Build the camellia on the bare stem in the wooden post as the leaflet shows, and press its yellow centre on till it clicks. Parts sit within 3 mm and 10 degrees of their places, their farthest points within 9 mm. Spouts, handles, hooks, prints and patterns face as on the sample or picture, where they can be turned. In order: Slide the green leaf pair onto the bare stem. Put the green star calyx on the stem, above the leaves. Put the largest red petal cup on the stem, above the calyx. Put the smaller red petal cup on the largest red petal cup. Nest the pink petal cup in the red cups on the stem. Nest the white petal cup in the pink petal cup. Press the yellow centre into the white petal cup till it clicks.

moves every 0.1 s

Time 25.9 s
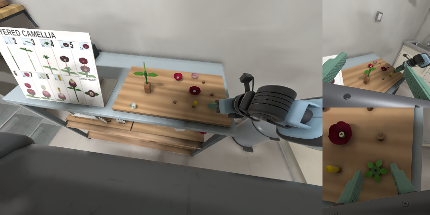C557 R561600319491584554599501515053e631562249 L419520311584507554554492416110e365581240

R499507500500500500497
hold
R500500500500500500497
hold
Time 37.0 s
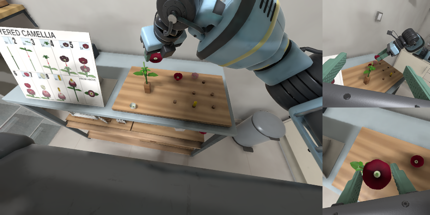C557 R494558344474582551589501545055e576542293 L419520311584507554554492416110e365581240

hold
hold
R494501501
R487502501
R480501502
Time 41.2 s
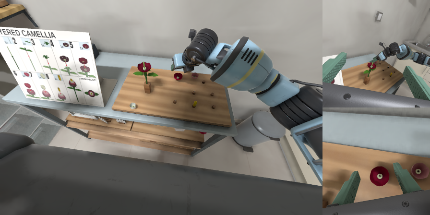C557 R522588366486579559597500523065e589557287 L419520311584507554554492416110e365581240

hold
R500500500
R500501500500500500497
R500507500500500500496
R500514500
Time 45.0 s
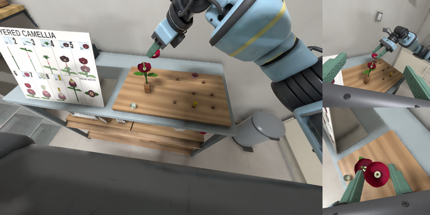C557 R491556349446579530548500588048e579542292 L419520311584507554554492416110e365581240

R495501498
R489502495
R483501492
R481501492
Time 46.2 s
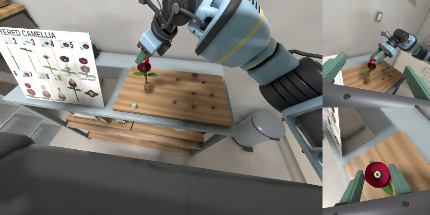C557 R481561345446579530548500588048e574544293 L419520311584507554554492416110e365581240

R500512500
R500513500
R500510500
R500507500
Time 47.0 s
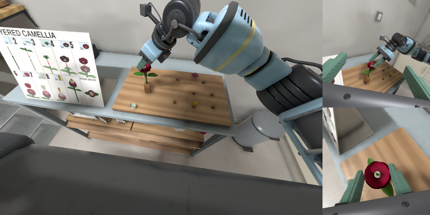C557 R481566344446579529548500588048e575547293 L419520311584507554554492416110e365581240

R500492501
R502485501
R512480505500504500500
R524481510500508500500
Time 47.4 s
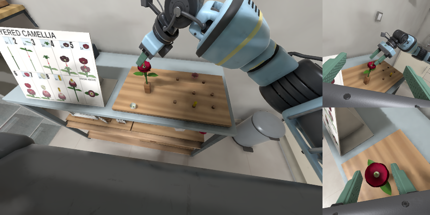C557 R484560346447579530550501586056e575544293 L419520311584507554554492416110e365581240

R534493515500512500500
R540507518500516500500
R540515517500518500500
R537517516500519500500
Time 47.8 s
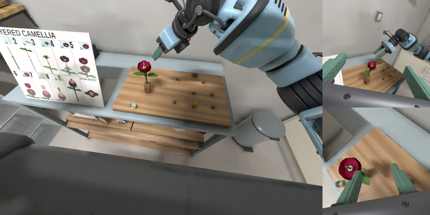C557 R500561353455579542568501573056e585545290 L419520311584507554554492416110e365581240

R535517515500519500500
R534518515500518499500
R534518515500518499500
R534519514500518500500
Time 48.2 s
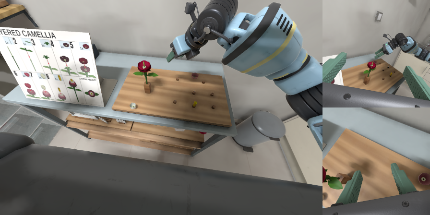C557 R515569360469579552586500551056e592548287 L419520311584507554554492416110e365581240

R535520514500518500500
R536520514500518500500
R537520515500518500500
R539522515500518500500
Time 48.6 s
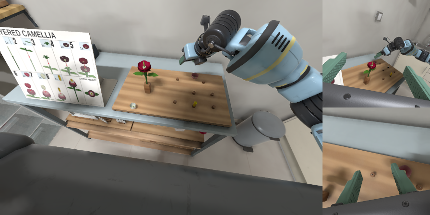C557 R532578366484579559597501525056e597552285 L419520311584507554554492416110e365581240

R537523514500515499500
R532524512500510499500
R521520509501505500500
R511515504
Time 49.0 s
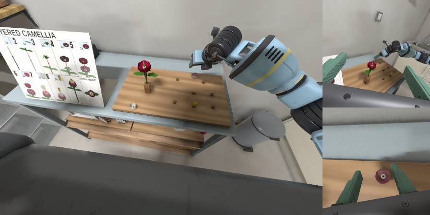C557 R545588371494579561600500509056e600556282 L419520311584507554554492416110e365581240

R505507502
hold
hold
hold
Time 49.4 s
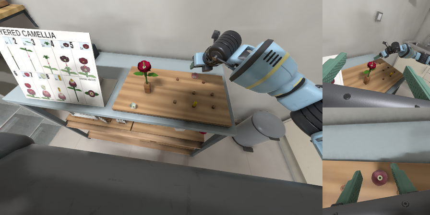C557 R546590372494579561600500509056e601557281 L419520311584507554554492416110e365581240

R499507499500500500497e501499500
R500514499500500500496
R501519499
R501521499499500500497
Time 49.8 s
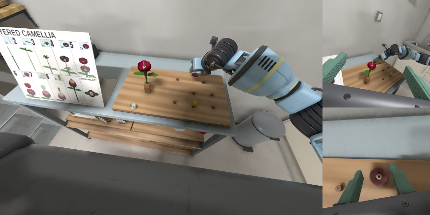C557 R546596371494579561600500509049e601559281 L419520311584507554554492416110e365581240

R500519499
R500513499500500500497
R500507500
R500502500500500500497
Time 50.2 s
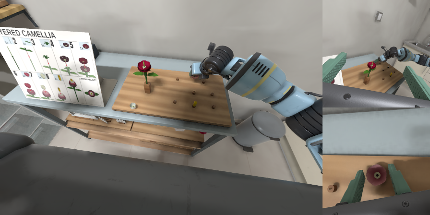C557 R547601371494579561600500509043e601561280 L419520311584507554554492416110e365581240

hold
R500500500500500500497
hold
R500499500500500500497
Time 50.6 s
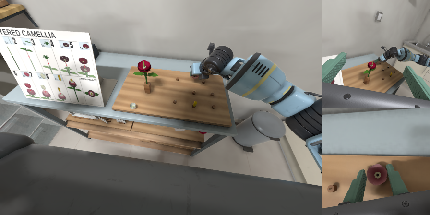C557 R547601371494579561600500509039e600562280 L419520311584507554554492416110e365581240

hold
hold
R500500500500500500496
R500497500500500500509
R500491500
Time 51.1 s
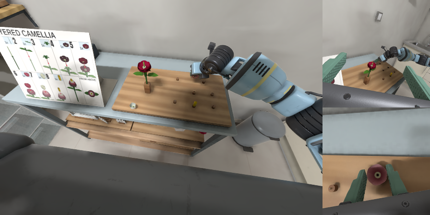C557 R547600371494579561600500509038e601561280 L419520311584507554554492416110e365581240

R497482499
R491473498
R482469495500499500500
R470469491500498500500
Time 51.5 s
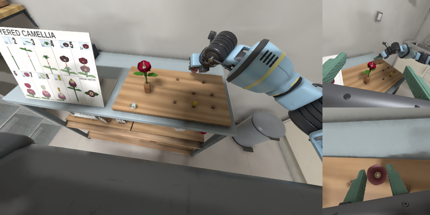C557 R541588369494579561600500510039e599557282 L419520311584507554554492416110e365581240

R463471488500497500500
R460471488500497500500
R459471488500496500500
R459471488500496500500
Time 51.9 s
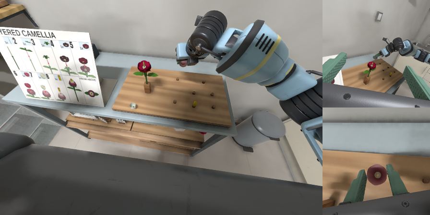C557 R523575364490579561599500515039e591551287 L419520311584507554554492416110e365581240

R460471487500496500500
R460472487500497500500
R460472488500497500500
R460474488500497500500
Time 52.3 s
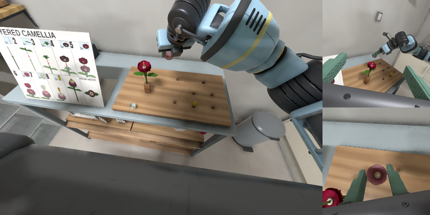C557 R505563358487579560598500520039e579544292 L419520311584507554554492416110e365581240

R461478488500497500500e470481507
R463482489
R469487491500499500500
R478494493
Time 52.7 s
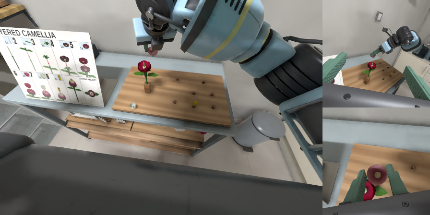C557 R490556354486579560597500522039e566537294 L419520311584507554554492416110e365581240

R487498496
R495500499
R499500500
hold
hold
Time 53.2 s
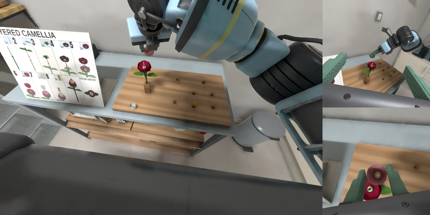C557 R488556353486579560597500523039e564537294 L419520311584507554554492416110e365581240

R497501496
R494502492
R491501487
R490501485
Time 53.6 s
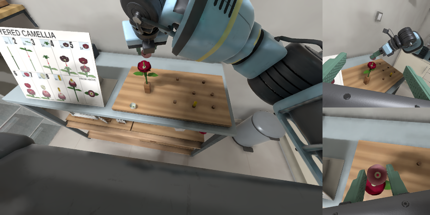C557 R485556349486579560597501523039e562537294 L419520311584507554554492416110e365581240

R491502487
R493503491
R496503495
R499504498
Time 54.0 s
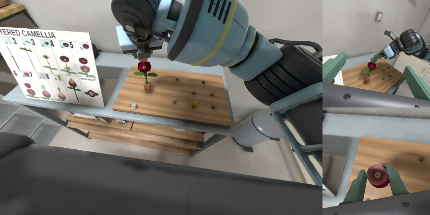C557 R482557345486579560597500523039e561538294 L419520311584507554554492416110e365581240

R500505500
R500506500
R500507500
R500507500
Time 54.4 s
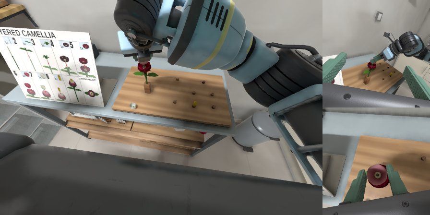C557 R482560345486579560597500523039e561539294 L419520311584507554554492416110e365581240

R500508500
R500510500
R500508500
R500505500
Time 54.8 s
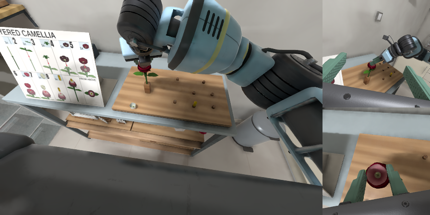C557 R482563345486579560597500523039e562541294 L419520311584507554554492416110e365581240

hold
R500501500
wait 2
R500500500500500500510
R500498500500500500508
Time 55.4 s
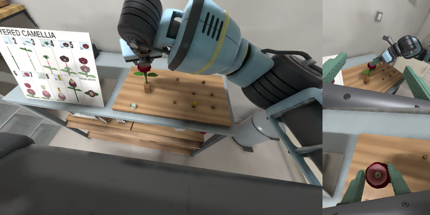C557 R482564345486579560597500523049e562542294 L419520311584507554554492416110e365581240

R500493500
R499488498500499500500
R494485489500497500500
R488488478500494499500
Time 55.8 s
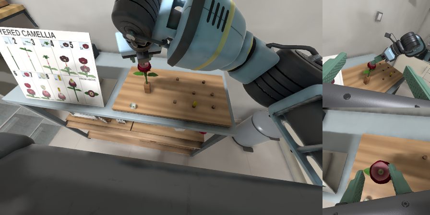C557 R480559342484579559597500526047e561539294 L419520311584507554554492416110e365581240

R483502471499490499500
R481519468499486500500
R484530471499484500500
R487535476499484500500
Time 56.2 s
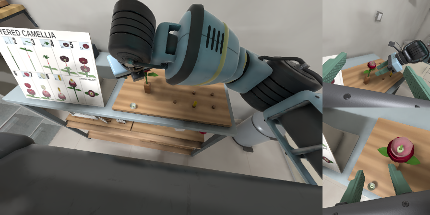C557 R473567329472580554589500546047e561544294 L419520311584507554554492416110e365581240

R487538478499484500500
R488538480499485500500
R490536483499487500500
R492532486499491500500
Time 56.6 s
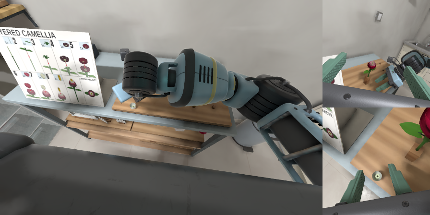C557 R468584320462580546577500563047e564554293 L419520311584507554554492416110e365581240

R496523492500495500500
R498515496
R499507498
R500503499
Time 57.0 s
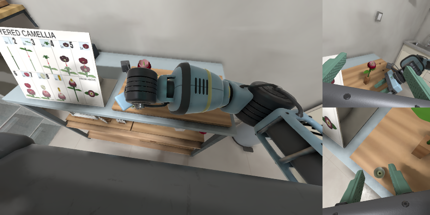C557 R467589319461580545576500565047e564559292 L419520311584507554554492416110e365581240

hold
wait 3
R500499501
hold
hold
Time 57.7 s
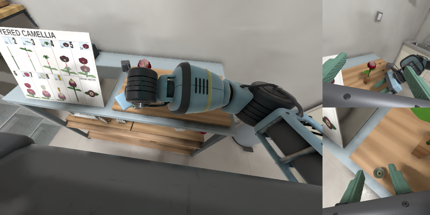C557 R467589319461580545576500565047e564559292 L419520311584507554554492416110e365581240

hold
R499506502500500500497
R499513503
R498519503500500500497
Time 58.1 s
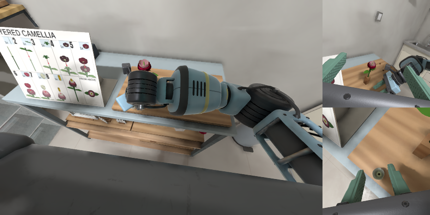C557 R467593320461580545576500565041e564560291 L419520311584507554554492416110e365581240

R498522503
R499519502500500500497
R499513501
R500508500500500500497
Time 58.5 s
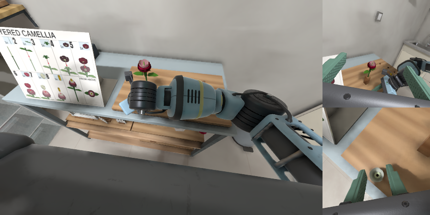C557 R466601320461581545576500565035e564564290 L419520311584507554554492416110e365581240

hold
R500500500500500500497
hold
R500499500500500500497
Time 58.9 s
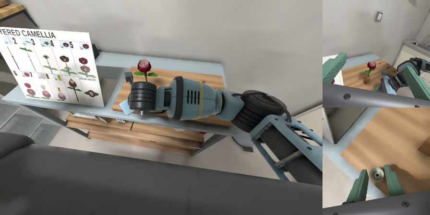C557 R466601320461580545576500565029e564565290 L419520311584507554554492416110e365581240

hold
R500500500500500500497
hold
hold
R500500500
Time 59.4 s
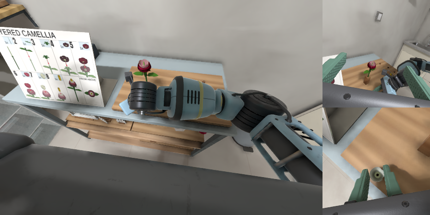C557 R466601320461580545576500565027e564565290 L419520311584507554554492416110e365581240

R500496500
R500489500500500500496e500491503
R501480501500501500509
R502473502
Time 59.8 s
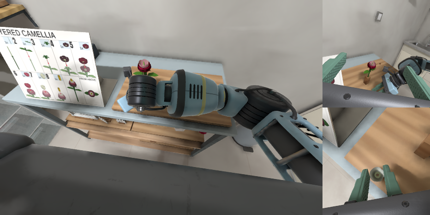C557 R467594321461580545576500565027e564561291 L419520311584507554554492416110e365581240

R503465505500503500500
R505459509500505499500
R506456512500507499500
R507456513500508500500
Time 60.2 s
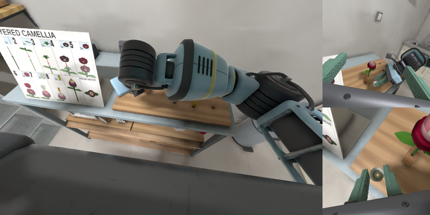C557 R469576325466581548581500558027e562552293 L419520311584507554554492416110e365581240

R508456514500508500500
R510458516500507500500
R510463518500506500500
R510471519500505500500
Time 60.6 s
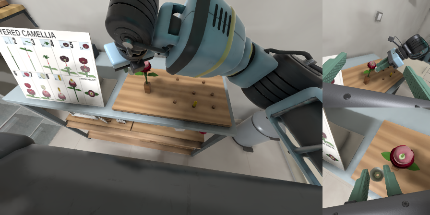C557 R473559332471581551587500550027e561541294 L419520311584507554554492416110e365581240

R509481517
R508491514
R505497509
hold
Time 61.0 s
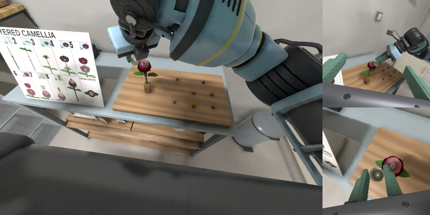C557 R476555337471581552587500548027e562538294 L419520311584507554554492416110e365581240

hold
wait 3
R500501500
hold
hold
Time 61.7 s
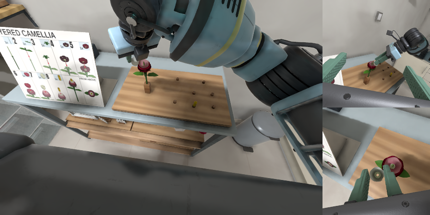C557 R476555337471581552588500548027e562538294 L419520311584507554554492416110e365581240

R503501504
R507502508
R510501513
R512500516
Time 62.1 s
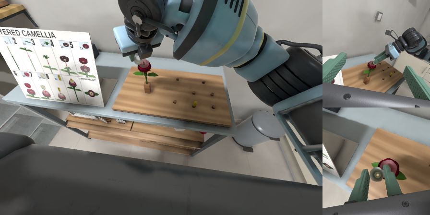C557 R479556341471581552588500548027e564539294 L419520311584507554554492416110e365581240

R511501514
R508503511
R504503506
R501504502
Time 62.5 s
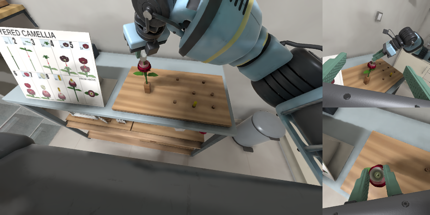C557 R482556345471581552587500548027e566539294 L419520311584507554554492416110e365581240

R500505500
R500506499
R500507499
R500508500
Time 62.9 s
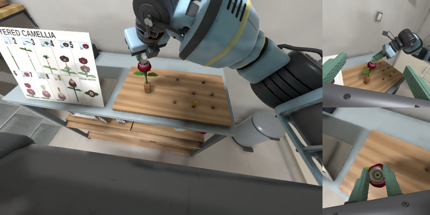C557 R482559345471581552588500548027e567541294 L419520311584507554554492416110e365581240

R500508500
R500506500
R500503500
hold
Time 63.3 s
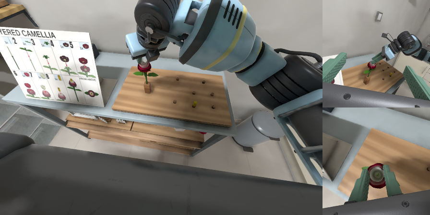C557 R482561345471581552588500548027e567542294 L419520311584507554554492416110e365581240

hold
R500500501500500500513
R500499501
R501492500
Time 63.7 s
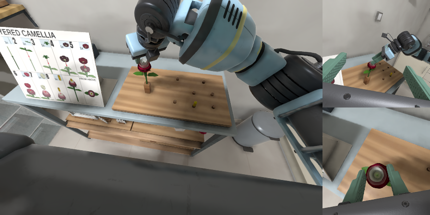C557 R482561345471581552588500548040e567542294 L419520311584507554554492416110e365581240

R505486497500501500500
R518487492500502500500
R531494487499504500500
R540505483499506500500
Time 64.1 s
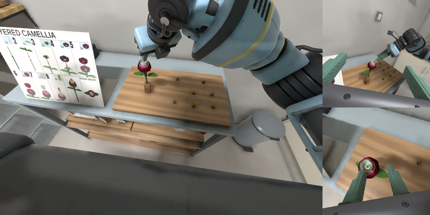C557 R492557341474581553590500544040e573541293 L419520311584507554554492416110e365581240

R544515482499507499500e541509490
R545521482498508499500
R544525481498508499500
R544527481498508499500
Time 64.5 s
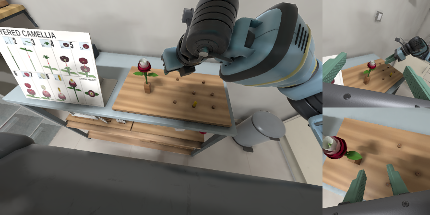C557 R512567333481582554594500533040e591546288 L419520311584507554554492416110e365581240

R544527482498509500500
R542526483499508500500
R541526483499507499500
R537526484499506499500
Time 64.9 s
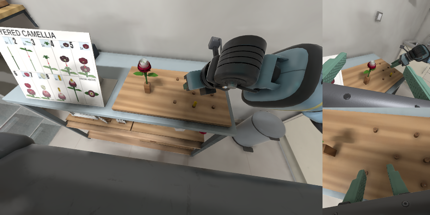C557 R530578325487583555598500522040e607554278 L419520311584507554554492416110e365581240

R530525486499504500500
R519520492
R510514496
R504508498
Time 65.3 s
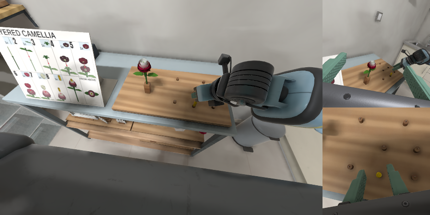C557 R538586322489583555598501520040e615559270 L419520311584507554554492416110e365581240

hold
hold
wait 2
R500507500500500500492
R499514500e500504498
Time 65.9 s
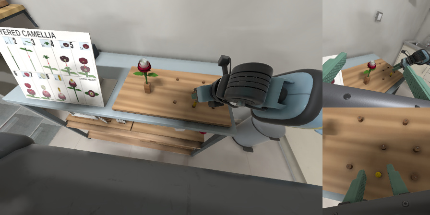C557 R538588322489583554598500520038e616560269 L419520311584507554554492416110e365581240

R499519501e501506497
R499520501500501500492
R499518500
R499513499500500500492
